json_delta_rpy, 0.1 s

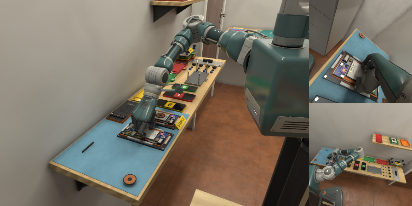R 424 -99 817, 1 -1 -100, 39 92 0, 19, tips 17 23 106, 17 69 107, 6 44 74, -10 40 66, -21 39 59. Base. Camera 329 586 1325, 9 -87 -48, -100 -10 0

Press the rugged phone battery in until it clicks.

{"arm": {"position": {"x": -0.7, "y": 0.1, "z": -2.0}, "grip": 0.22}}
